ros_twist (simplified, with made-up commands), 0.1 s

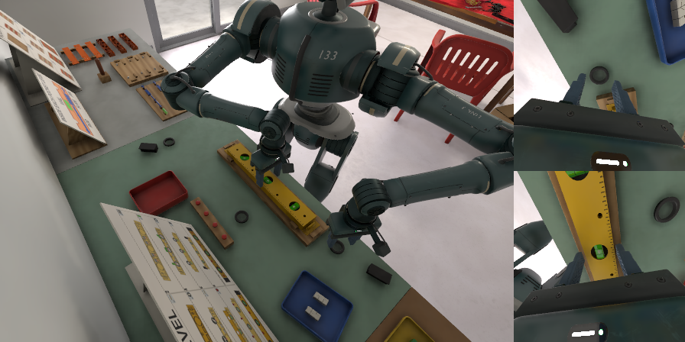R 315 45 55, 0 0 -100, 97 -24 0, 58. L 363 314 45, 0 0 -100, 71 -70 0, 49. Base. Camera 763 296 707, -53 -35 -77, -59 80 5

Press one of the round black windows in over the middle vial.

right_twist: {linear: {x: 0.085, y: -0.002, z: 0.088}, angular: {x: 0.00, y: 0.00, z: 0.00}}
right_gripper: {position: 0.058}
left_twist: {linear: {x: 0.000, y: 0.000, z: 0.000}, angular: {x: 0.00, y: 0.00, z: 0.00}}
left_gripper: {position: 0.049}
cmd_vel: {linear: {x: 0.000, y: 0.000}, angular: {z: 0.00}}
